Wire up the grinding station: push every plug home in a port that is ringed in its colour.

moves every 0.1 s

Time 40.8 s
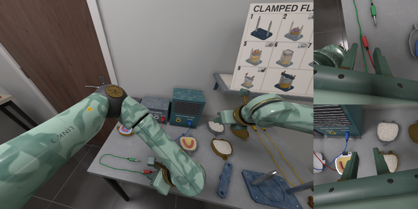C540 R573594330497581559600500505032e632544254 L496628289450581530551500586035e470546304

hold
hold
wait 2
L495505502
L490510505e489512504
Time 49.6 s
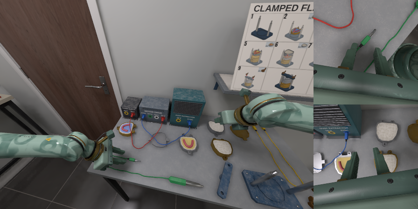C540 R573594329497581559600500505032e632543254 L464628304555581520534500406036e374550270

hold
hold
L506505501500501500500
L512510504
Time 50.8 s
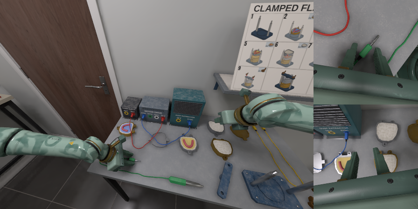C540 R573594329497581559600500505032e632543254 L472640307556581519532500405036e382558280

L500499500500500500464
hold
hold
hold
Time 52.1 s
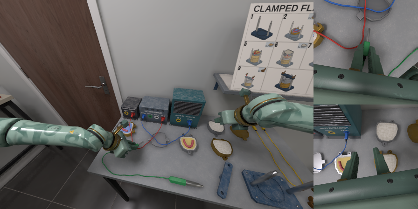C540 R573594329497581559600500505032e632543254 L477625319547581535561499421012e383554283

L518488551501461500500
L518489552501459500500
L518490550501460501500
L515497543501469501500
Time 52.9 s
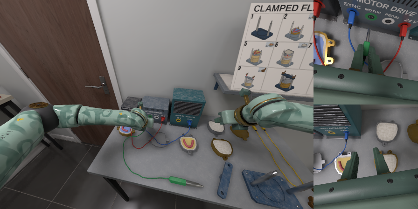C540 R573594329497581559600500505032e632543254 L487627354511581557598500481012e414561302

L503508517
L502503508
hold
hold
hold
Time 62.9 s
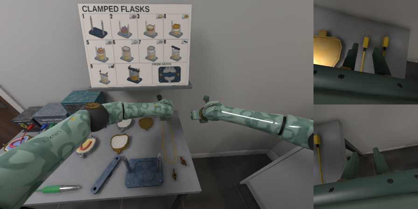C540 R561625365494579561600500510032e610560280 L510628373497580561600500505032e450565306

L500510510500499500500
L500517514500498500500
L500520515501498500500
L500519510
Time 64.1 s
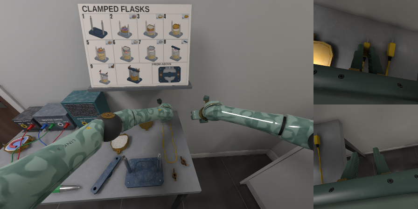C540 R561625365494579561600500510032e610560280 L510639380495580560600500508012e461571302

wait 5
L500499499
hold
L499499499
hold
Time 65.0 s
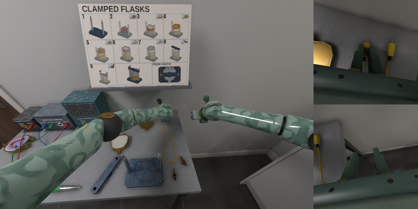C540 R561625365494579561600500510032e610560280 L510639380495580560600500508012e461571302

hold
R494500501500501500500 L497495499
R487501503 L492489497
R476501506 L482482495
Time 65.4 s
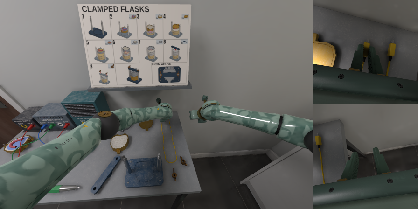C540 R558625366494579560600500509032e607560281 L508637379495580560600500508012e457570304

R467502508500501500500 L472478493500499500500e459484511
R461502509501502499500 L462483489500497500500e453485508
R459502509501502499500 L455491487500496500500e451489504
R459502510500502500500e464502516 L454496487500496500500
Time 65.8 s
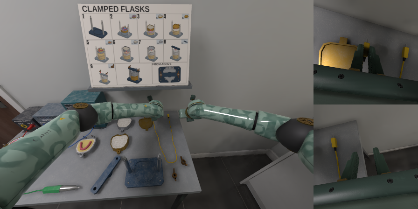C540 R543627370496579561600500507032e595562289 L493630375493579561599500511012e438564307

R460502510500502500500 L458498488499496500500
R461502509501502500500 L469499491499496500500
R464503508 L481499494
R473502506 L491499497
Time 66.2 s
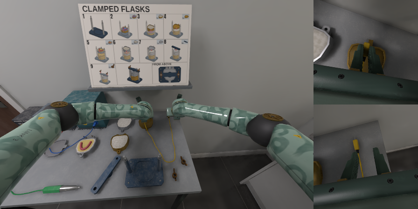C540 R526628374498579561600500504032e578564294 L480630371490579560599500516012e425563306

R483501503500501500500
R492499501
R498499500
hold
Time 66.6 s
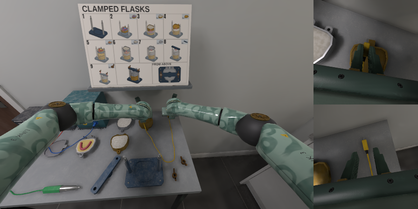C540 R521629375498580561600500503032e573565295 L479630371490580560599500516012e424563305

hold
hold
R500504505500499500500
R499509511500498500500
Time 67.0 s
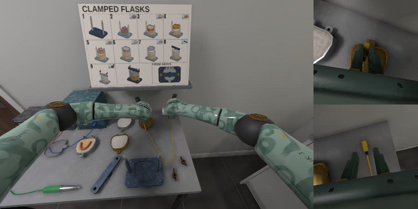C540 R522630377498580560600500504032e572565295 L479630371490580560599500516012e424563305

R498515516500497500500
R497518518501496500500
R498518512
R499514505
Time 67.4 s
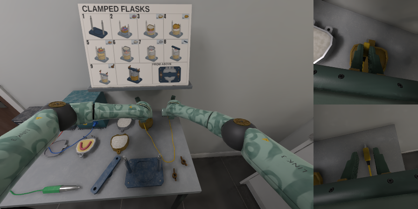C540 R521638383495579561600500508032e563570294 L479630371490580560599500516012e424563305

R500509501
R500504500500500500500
hold
hold
R500500499500500500468
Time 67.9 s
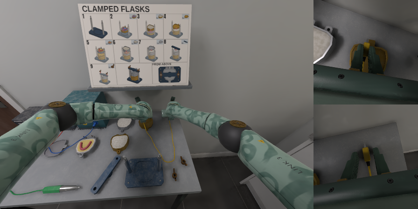C540 R521640383495579561600500508032e561571293 L479630371490580560599500516012e424563305

hold
hold
hold
hold
hold
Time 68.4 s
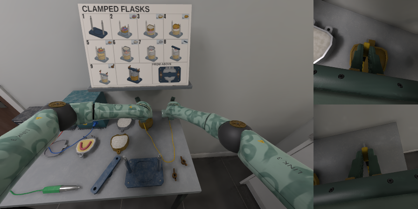C540 R521640383495579561600500508012e561571293 L479630371490580560599500516012e424563305

hold
hold
R503494498500501500500 L494498499
R507488496500502500500 L486496498500499500500
R510482494500503500500 L475494497
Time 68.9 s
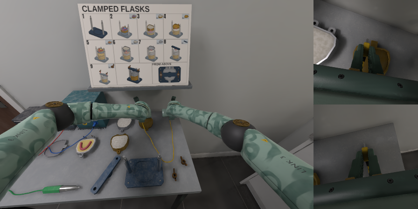C540 R522638383496579561600500507012e564570294 L476629371490580560599500517012e422562305

R512479492500504500500 L465492495500498500500
R514479489500505500500 L459490493500498500500
R517481485500505500500e529485500 L456489490500498500500
R523481475500506500500 L456488482500498500500
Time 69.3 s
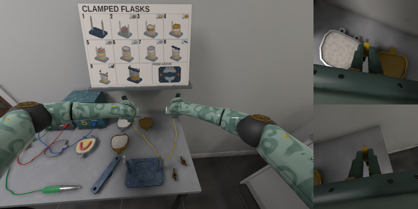C540 R528629378500579561600500500012e576565294 L459625368489579560598500519012e407559300

R528479465500507500500 L456486473500497500500
R531478457499507500500 L458484465
R531478452499508500500 L461483459499498501500
R528479449499507500500 L467481455499500501500
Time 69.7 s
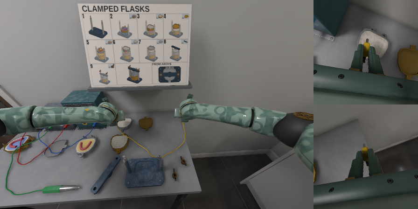C540 R541619361506579561599500490012e596558289 L441619354487579560598500522012e388554287

R523479447499506500500 L474478454
R517471451500506500500 L480471459499502500500
R513463457499505499500 L485461468499503500500
R510454466499504499500 L490452479500504500500
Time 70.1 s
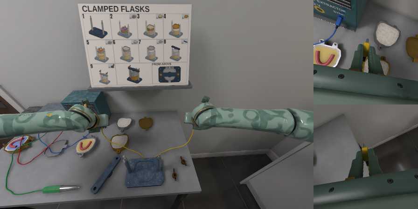C540 R549606340511579561598501482012e610551282 L432606337489579560598500519012e375549272

R508447473499503500500 L493445488500504500500
R506442478499502500500 L495440493499504500500e491479484
R505440482499502500500 L497439495499505500500e494478488
R504439486499502500500 L499439497500506500500e498483493
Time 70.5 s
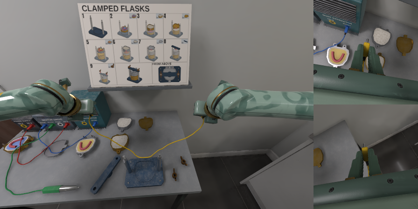C540 R552583330513579560598501479012e614535277 L429581332493579560599500512012e370540263

R503438490e500476495 L500440498500506500500e500484497
R502444493499501500500e500463488 L501447498500505500500
R503453496 L502455499500504500500
R501464497500501500500 L501468499500503500500
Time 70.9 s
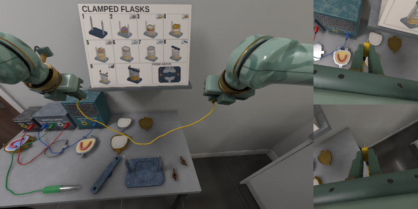C540 R554559326514579559597500477012e615520272 L429558331497579561600500504012e371535263

R500478498 L501481499500502500500
R500490500 L500491500
L500497500
hold
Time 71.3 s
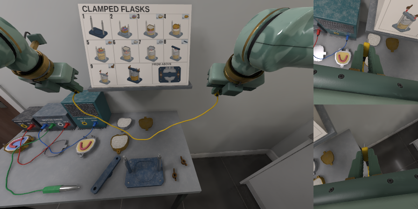C540 R554554326514579559597500477012e614517271 L429553331498579561600500502012e371533263

hold
hold
B500503501
B500507502
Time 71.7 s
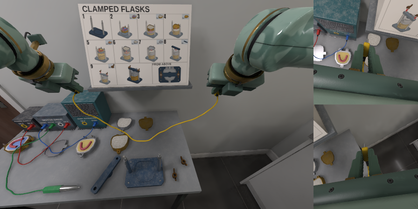C540 R554554326514579559597500477012e614517271 L429553331498579561600500502012e371533263

B499513503
B499518504
B498523505
B498528506
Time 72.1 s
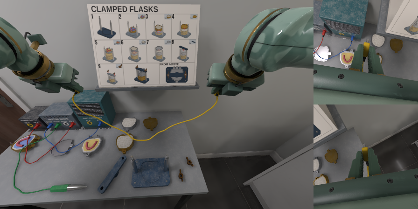C540 R554554326514579559597500477012e614517271 L430553331498579561600500502012e371533263

B498533507
B498537508
B497541509
B497544510
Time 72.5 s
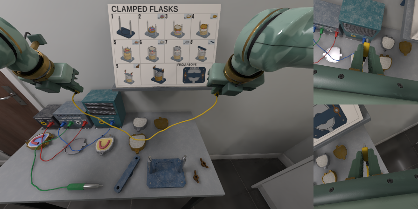C540 R554554326514579559597500477012e614517271 L430553331498579561600500502012e371533263

B497547510
B497549511
B496552512
B496553512
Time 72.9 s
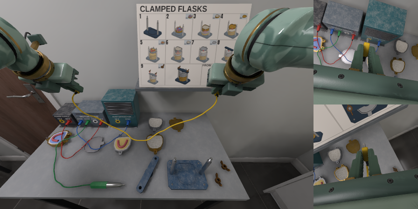C540 R554554326514579559597500477012e614517271 L429553331498579561600500502012e371533263

B496554512
B496555512
B496555512
B496554512
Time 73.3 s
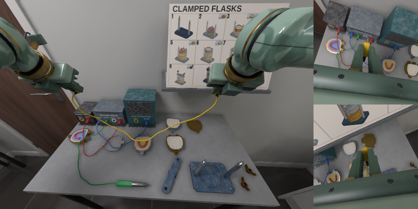C540 R554554326514579559597500477012e614517271 L430553331498579561600500502012e371533263

B496553512
B496552512
B497549511
B497547510
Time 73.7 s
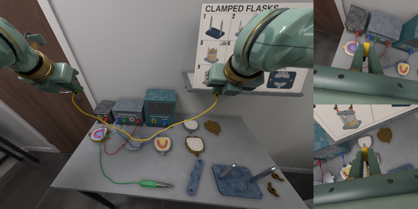C540 R554554326514579559597500477012e614517271 L430554331498579561600500502012e371533263

B497544510
B497540509
B498536508
B498532507
